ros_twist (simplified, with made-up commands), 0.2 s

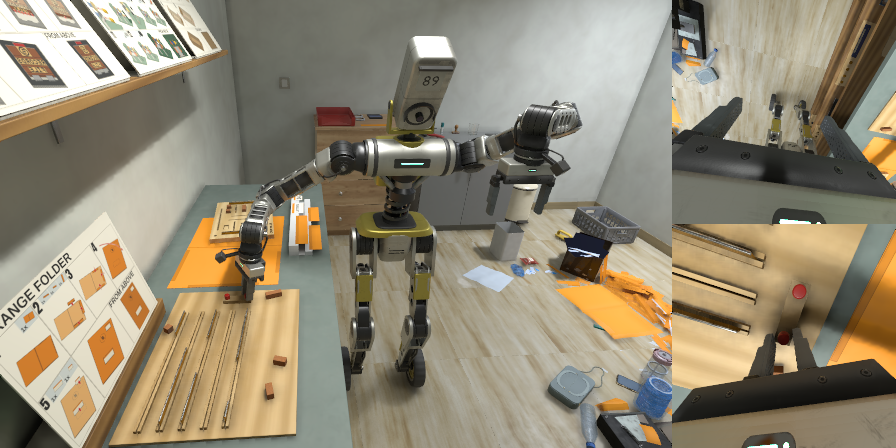R 315 -530 876, 9 -15 -99, -86 -50 0, 25. L 464 155 1226, 0 0 -100, 0 -100 0, 110. Base. Camera 1208 -337 1603, -87 7 -48, 8 100 2

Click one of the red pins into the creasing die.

right_twist: {linear: {x: 0.000, y: -0.001, z: -0.002}, angular: {x: 0.00, y: 0.00, z: 0.00}}
right_gripper: {position: 0.000}
left_twist: {linear: {x: 0.000, y: 0.000, z: 0.000}, angular: {x: 0.00, y: 0.00, z: 0.00}}
left_gripper: {position: 0.110}
cmd_vel: {linear: {x: 0.000, y: 0.000}, angular: {z: 0.00}}
